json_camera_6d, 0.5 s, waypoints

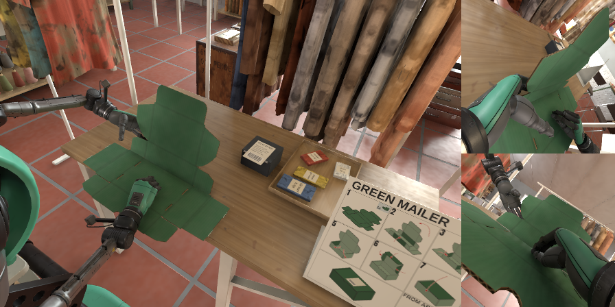R -270 114 907, 13 -3 99, 19 -98 -6, 0, tips 17 53 122, 25 58 126, 6 54 126, -9 40 62, -21 40 56. L -329 -57 956, 45 79 -42, -74 6 -67, 96, tips 15 12 123, 22 -100 126, 4 -106 125, -13 -107 121, -28 -102 104. Base. Camera 714, 7 -75 -66
{"right": {"position": [-0.270, 0.114, 0.907], "rotation": [-0.974, -0.194, 0.120, 0.188, -0.981, -0.056], "gripper": 0.000, "thumb": [0.017, 0.053, 0.122], "index": [0.025, 0.058, 0.126], "middle": [0.006, 0.054, 0.126], "ring": [-0.009, 0.040, 0.062], "little": [-0.021, 0.040, 0.056]}, "left": {"position": [-0.329, -0.057, 0.956], "rotation": [0.504, -0.612, -0.609, -0.738, 0.061, -0.672], "gripper": 0.096, "thumb": [0.015, 0.012, 0.123], "index": [0.022, -0.100, 0.126], "middle": [0.004, -0.106, 0.125], "ring": [-0.013, -0.107, 0.121], "little": [-0.028, -0.102, 0.104]}, "base": [0.000, 0.000, 0.000]}

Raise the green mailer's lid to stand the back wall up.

{"right": {"position": [-0.273, 0.126, 0.917], "rotation": [-0.975, -0.192, 0.113, 0.190, -0.981, -0.023], "gripper": 0.000, "thumb": [0.016, 0.051, 0.121], "index": [0.023, 0.050, 0.124], "middle": [0.005, 0.046, 0.123], "ring": [-0.010, 0.041, 0.062], "little": [-0.021, 0.040, 0.056]}, "left": {"position": [-0.355, -0.044, 0.954], "rotation": [0.396, -0.358, -0.846, -0.889, 0.080, -0.450], "gripper": 0.096, "thumb": [0.015, 0.012, 0.123], "index": [0.020, -0.094, 0.127], "middle": [0.004, -0.106, 0.125], "ring": [-0.013, -0.107, 0.122], "little": [-0.028, -0.104, 0.103]}, "base": [0.000, 0.001, 0.001]}
